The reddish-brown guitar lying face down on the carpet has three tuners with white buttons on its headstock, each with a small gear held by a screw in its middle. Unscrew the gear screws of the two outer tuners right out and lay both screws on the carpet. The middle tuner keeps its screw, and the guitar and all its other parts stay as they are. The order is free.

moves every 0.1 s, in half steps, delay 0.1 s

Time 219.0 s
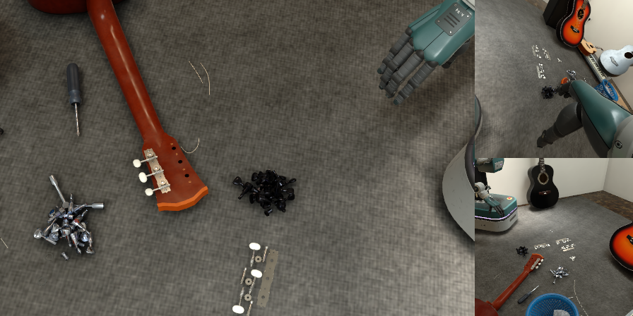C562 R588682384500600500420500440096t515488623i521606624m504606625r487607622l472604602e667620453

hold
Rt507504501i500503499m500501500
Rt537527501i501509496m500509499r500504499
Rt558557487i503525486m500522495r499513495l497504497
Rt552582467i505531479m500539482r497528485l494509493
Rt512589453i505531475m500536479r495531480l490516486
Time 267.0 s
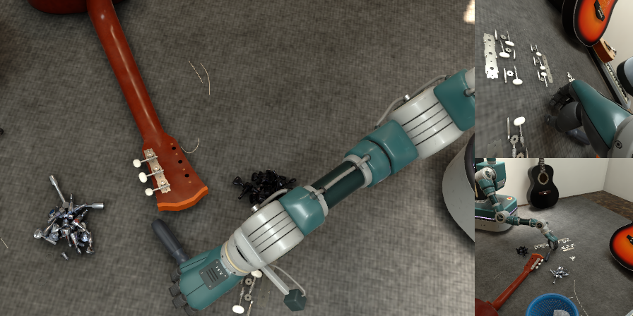C562 R503744310491599510416498445019t517529625i521564625m504563626r487563622l472566609e592695371

R493476508499500498500t498498500i500503500m500503500r500503500l500503500
R490474519495498496500t499492500i500508500m500509500r500509500l500509500
R482472530492496493500t500487500i500513500m500514500r500514500l500513500
R477474542488496490500t500489500l500511500
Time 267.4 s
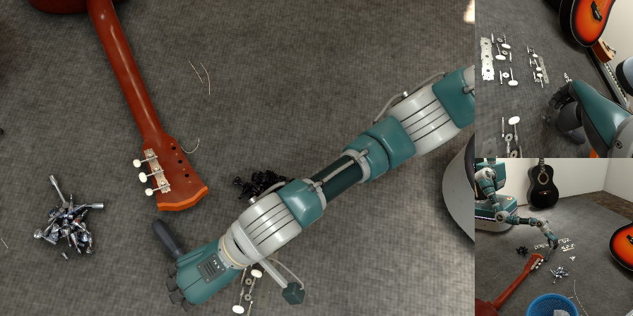C562 R501740313493599508417498445028t515526625i521568625m504568626r487569622l472571609e590694374

R471472552485496490500
R466478561485494488500
R464482564482494487500
R466488561484494486500
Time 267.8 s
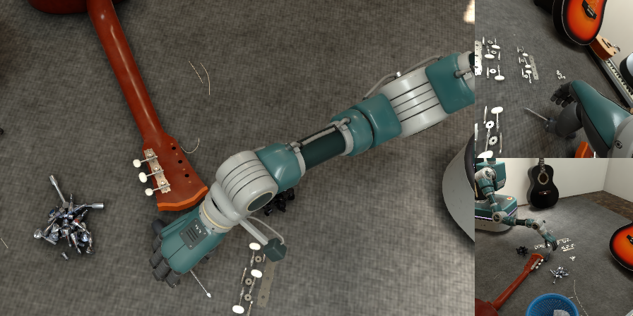C562 R495735324501600497419499442045t515517625i521577625m504577626r487578622l472579609e584690381

R471492552485494488500
R479494541489496492500
R484496529493498495500
R491498516
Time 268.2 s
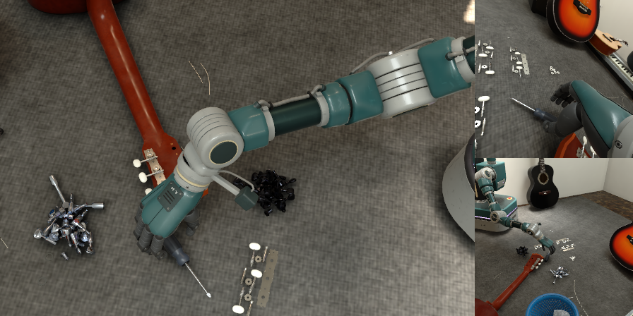C562 R490734333509599488421499439046t515517625i521577625m504578626r487578622l472579609e580685384

R497502506497500499500
hold
hold
hold
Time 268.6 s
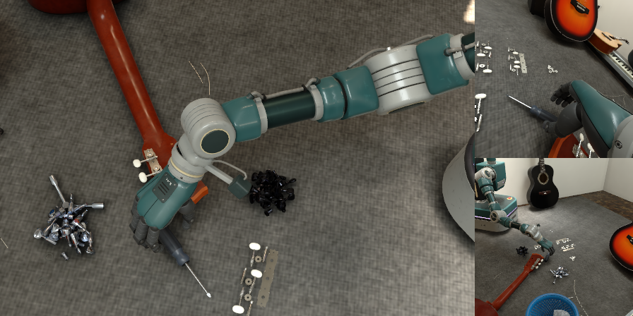C562 R489734335510599486421499438046t515517625i521577625m504578626r487578622l472579609e579685384

R500504500
R500510500
R500518500
R500524500
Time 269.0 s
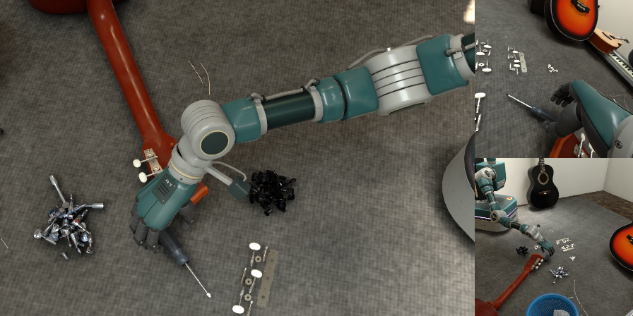C562 R489737335510599486421499438046t515517625i521577625m504578626r487578622l472580609e579685384

R500526500
R499526498500500500500
R499520498
R500514500
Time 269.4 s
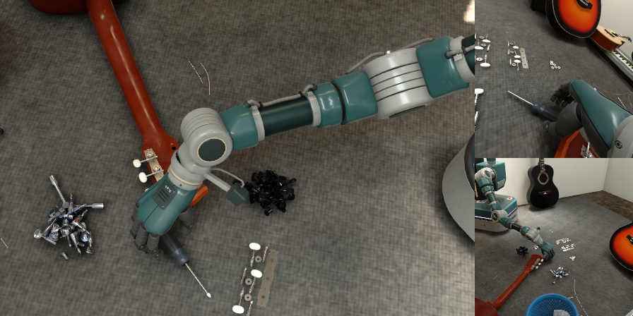C562 R489742334510598486421499438046t515517625i521577625m504578626r487578622l472580609e579685382

R501506502
hold
hold
R500502500
R500506500
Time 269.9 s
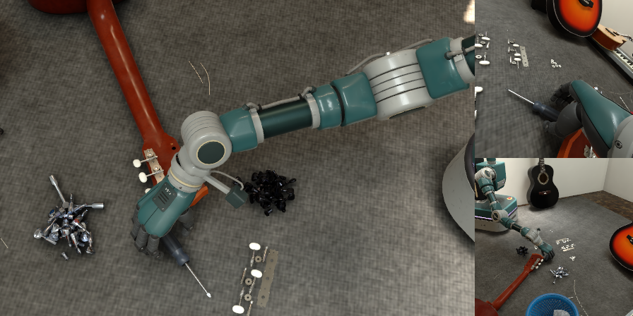C562 R489743334510599486421499438046t515517625i521577625m504578626r487578622l472580609e579685381

R500508500
R500508500
R500510500
R500510500
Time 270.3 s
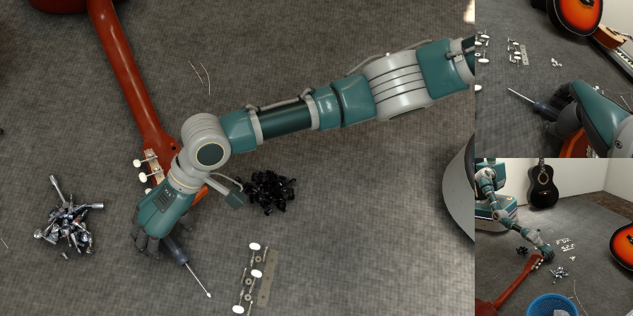C562 R488746334510599486421499438046t515517625i521577625m504578626r487578622l472580609e578684381

R500510500
R500508500
R500498500
R503496501
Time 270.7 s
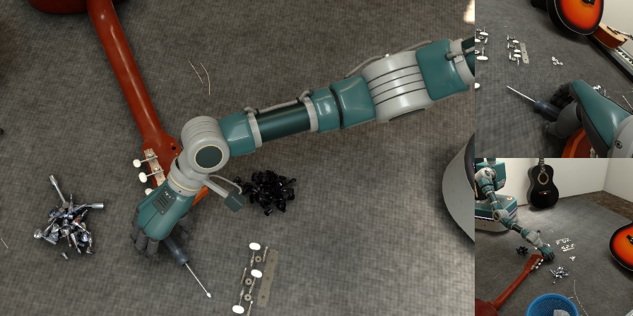C562 R488747334510599486421499438045t515517625i521577625m504577625r487578622l472580609e578684380

hold
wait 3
Rt500502500i500499500m500499500r500499500
Rt500506500i500495500m500494500r500495500l500495500
hold
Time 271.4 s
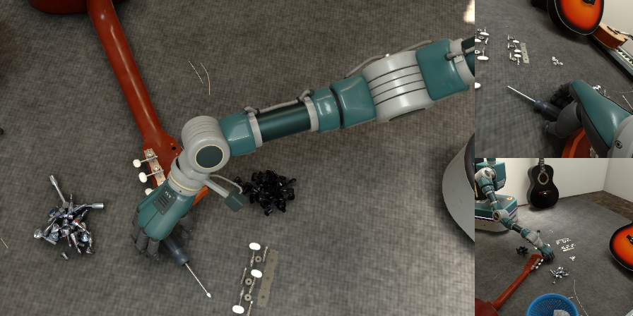C562 R488747335510599486421499438042t515519625i521576625m504576626r487576622l472579609e578684380

Rt500505500i500495500m500494500r500494500
Rt500505500i500495500m500494500r500494500l500495500
Rt500505500i500495500m500494500r500494500l500495500
Rt500505500i500495500m500494500r500494500l500495500
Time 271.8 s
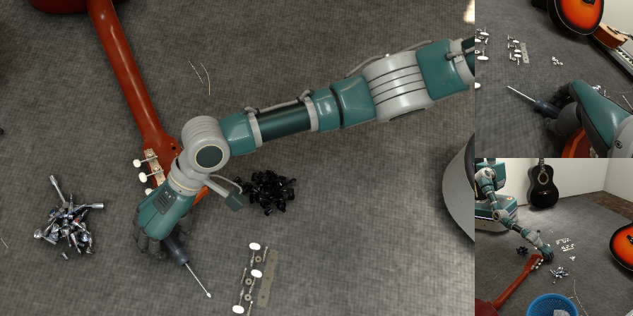C562 R488747335510599486421499438029t515525625i521569625m504568626r487569622l472572609e578684380

Rt500505500i500495500m500494500r500494500l500495500
Rt500505500i500495500m500494500r500494500l500495500
Rt500500499i500495500m500499500r500494500l501494500
Rt500505499i500498500m500498499r500495500l501493500
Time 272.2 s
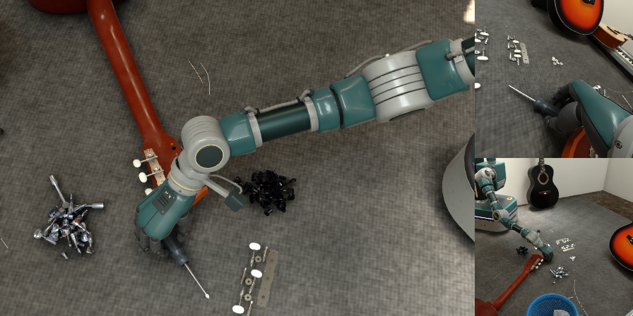C562 R488747334510599486421499438022t515527625i521564626m504563626r487562622l472566609e578684380

Rt501514496i500495498m500497498r500498499
Rt501522494i500492497m501494498r501497499l500497500
Rt501523493i500490497m501494498r501496499
Rr501497499l500499500
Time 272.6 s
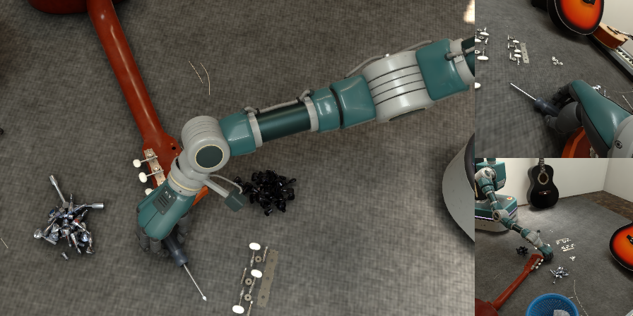C562 R488747335510599486421499438020t516529624i521564625m504563626r487561622l473561609e578684380

Rm500493497r500496499
Ri499489496
hold
R501496497
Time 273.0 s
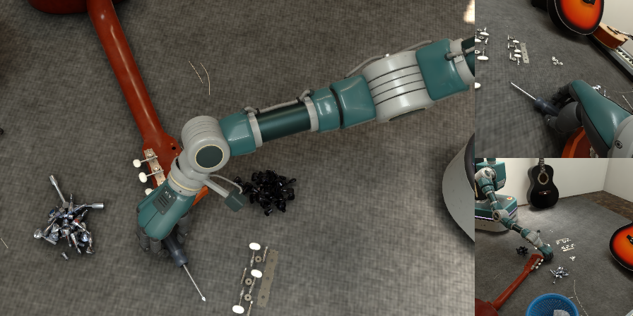C562 R488747335510599486421499438020t516529625i521564625m504563625r487561622l473560609e578684380

R502494495
R504486491
R506478490
R504462491
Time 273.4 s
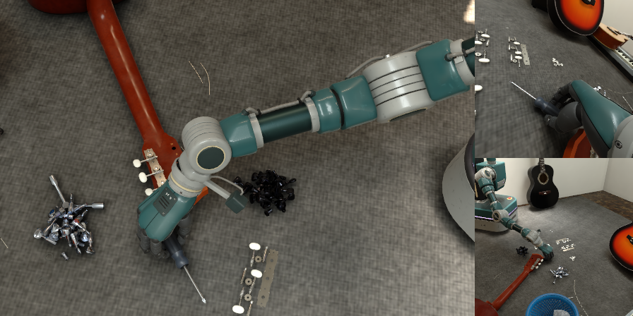C562 R489745333510599486421499438020t516529625i521564625m504563625r487560622l473560609e579685381

R503448494t499521493i500489497m500494498
R503434496501500502500
R504426500502498504500
R501424506502494508500
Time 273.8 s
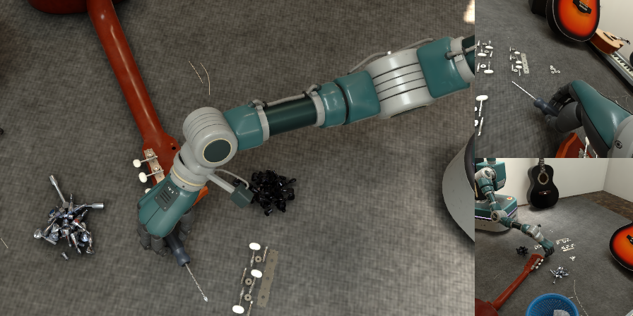C562 R490732332509599487422499438020t516529624i521565625m503563625r487560622l473560609e580686384

R499430512502492512500
R500440518506488520500
R501452520508486523500
R500464522510484527500
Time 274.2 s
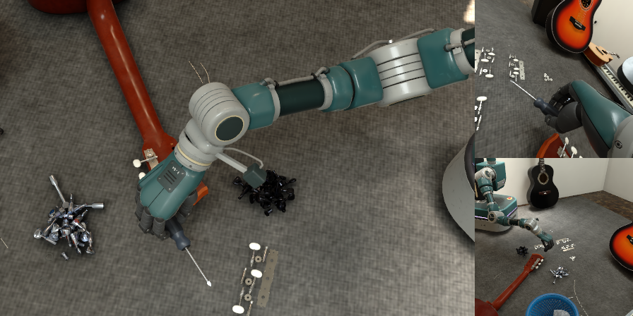C562 R489720336497600491427492432020t516529624i521565625m503563625r487560622l473560609e581686390

R500472525510482531500
R501478527509480534500
R499480528509480534500
R498478526511482533500m501494498r501496498
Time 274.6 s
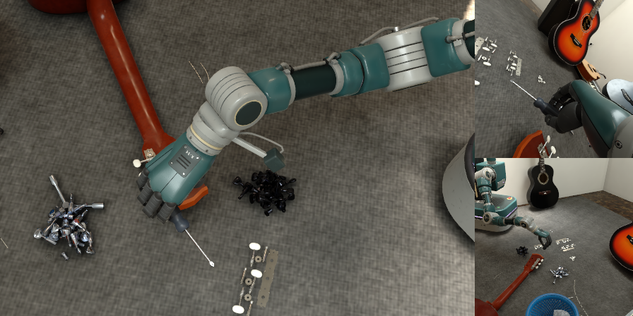C562 R488715341474597496441481422020t516529624i521565625m503563625r487560622l473560609e585688399

R500478525511482533500
R501480527511480533500
R499480528511480533500
R499480528511482533500
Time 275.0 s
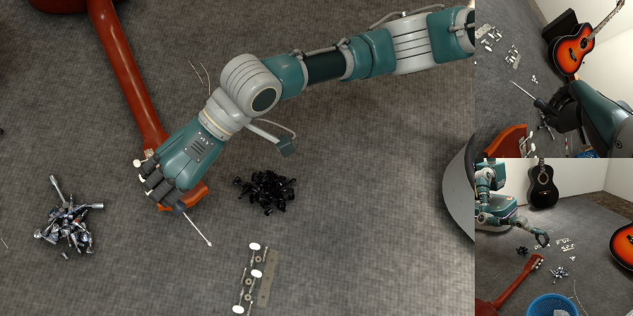C562 R487711347453588498457475413020t516529624i521565625m504563625r488560622l473560609e589688408

R499480528509482534500
R499482528509480534500
R499480528511480533500
R499480528511482533500t498520494r500497499
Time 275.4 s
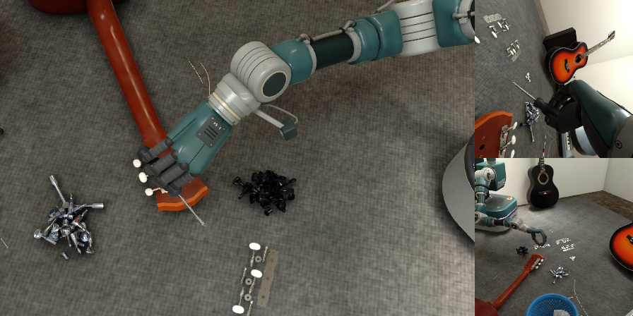C562 R486706352433574496476473407020t516529624i521565625m504563625r488560622l473560609e593686417

R499480528511482533500e516486539
R498482530511482533500e514486535
R496482531510480536500
R497484529510480536500
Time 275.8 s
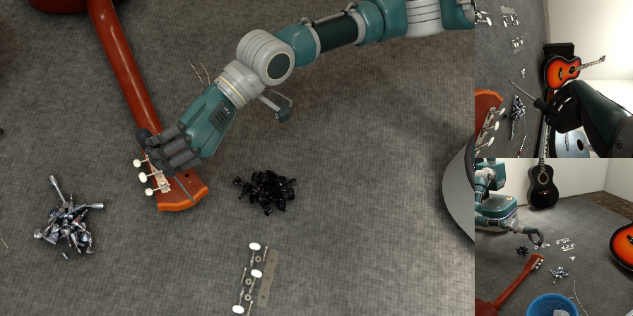C562 R485702358418556490496477403020t515529625i521564625m504563625r487561622l473560609e596682425

R497482529511482535500
R496482527511482533500
R496484527511480533500
R497490524510482531500
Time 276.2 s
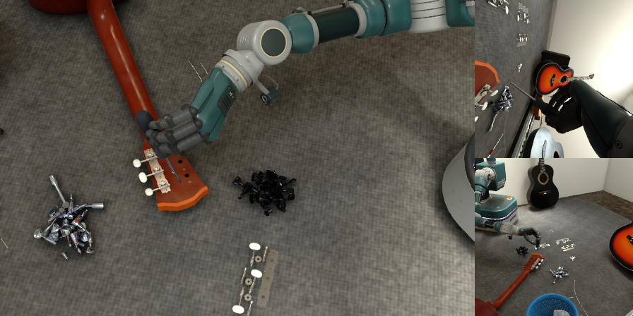C562 R484698364409537481514485402020t515529625i521564625m504563625r487561622l473560609e599685425

R497498520510484527500
R496508514508488523500
R496516509507492517500t500521493
R497524504504494512500
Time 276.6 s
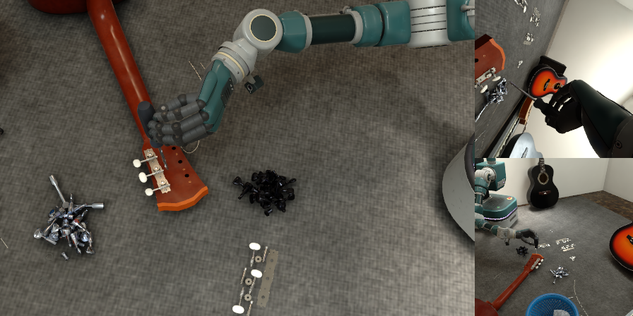C562 R483699367406522475525493403020t515529625i521564625m504563625r487561622l473560609e600690419

R498524501
R499522498502498504500
R499516498
R501510497
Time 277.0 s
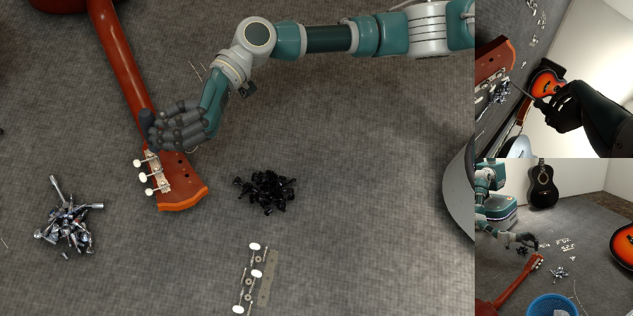C562 R482704367406519473527495404020t515529625i521564625m504563626r487561622l473560609e600692416

hold
hold
R500498500
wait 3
Re498492513
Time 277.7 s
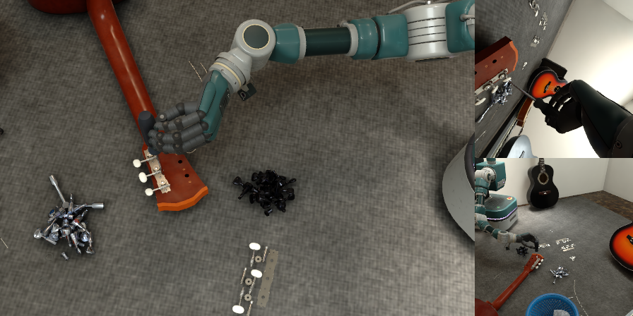C562 R482704366406520473527495404020t515529625i521564625m504563626r487561622l473560609e600692415

Re494478531
R501498502e492470540
Re491468539
Re489468535
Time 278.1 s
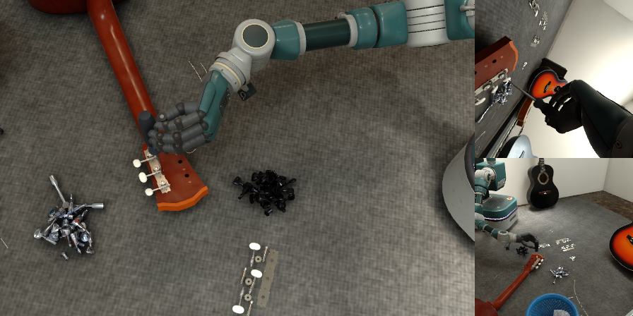C562 R482704366406520473527495404020t515529625i521564625m504563626r487561622l473560609e599686423

R501498502500502500500e491472530
R500500500502506499500
R501500497501512497500
R502500495501522497500e514506504
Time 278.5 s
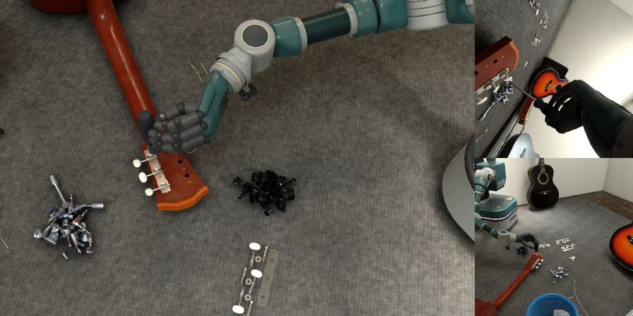C562 R482705366405521477522495403020t515529625i521564625m504563626r487561622l473560609e598682427

R502500495503530496500
R501498493503532496500
R500494491503532496500
R499492489503532496500
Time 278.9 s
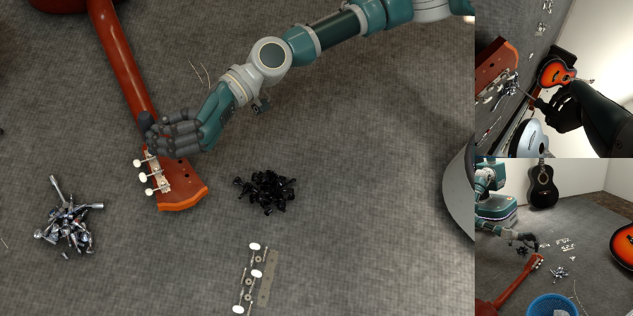C562 R482705365403524499500496400020t515529625i521564625m504563626r487561622l473560609e596676433

R499492494503538496500e426394523
R497498499503548494500e435428493
R499506498504554491500e447470469
R498502496506556490500
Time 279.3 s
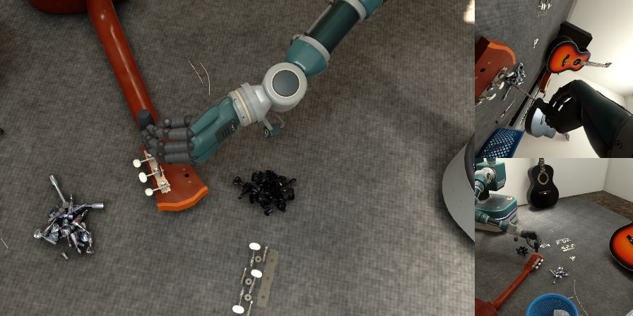C562 R482705365409528530468499405020t515529625i521564625m504563626r487561622l473560609e582660433

R500500491506556490500
R498502488504556491500
R495502487504556491500
R493500488504556491500
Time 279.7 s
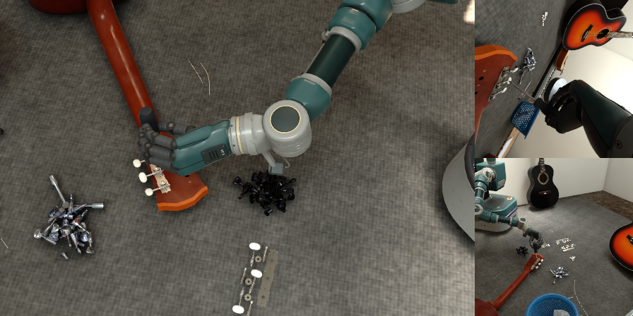C562 R482706366430532564434505425020t515529625i521564625m504563626r487561622l473560609e577669419

R494498489504556491500
R493500490504556491500
R491500491504556491500
R491498491505556493500
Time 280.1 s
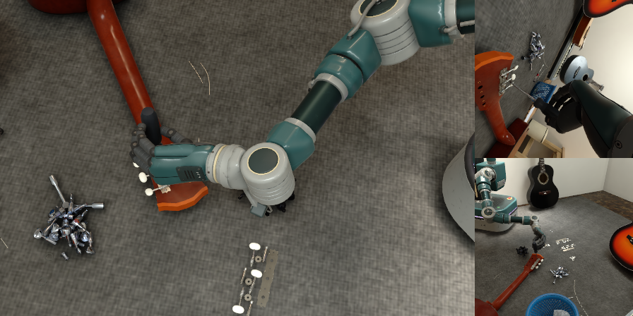C562 R481707365464534587410512458020t515529625i521564625m504563626r487561622l473560609e572675397

R492498493505552493500
R494500494503546494500
R495502496502536495500
R498502496501526497500e494482420
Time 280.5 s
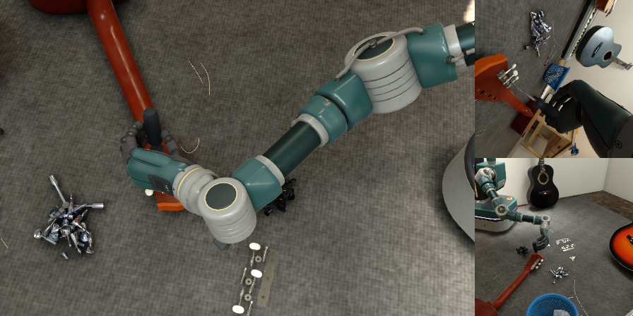C562 R480707365496533594402518490020t515529625i521564625m504563626r487561622l473560609e568671374

R499502498502516499500
hold
hold
hold
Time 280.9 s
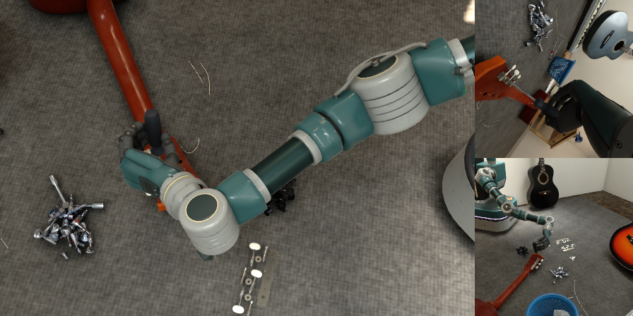C562 R480707365503532595402519497020t515529625i521564625m504563626r487561622l473560609e568669367

hold
Rt501520494r501496498
hold
hold
R500500500t501529489i499485495m500492497
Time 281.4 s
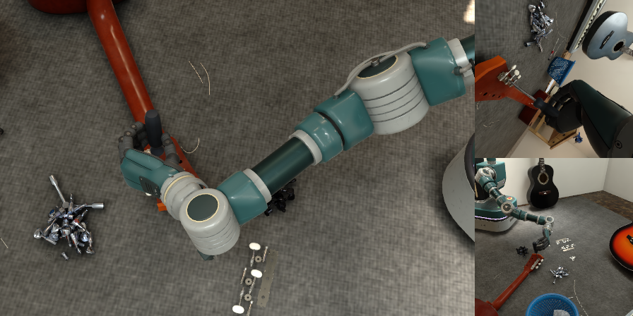C562 R480707365503532595402519497020t516529625i521564625m504562625r488560621l473560609e568670368

R497502499t501531488i499483495
R499502498t502532487i499482494m500491496l500499500e503504485
R500502500e506506486
hold
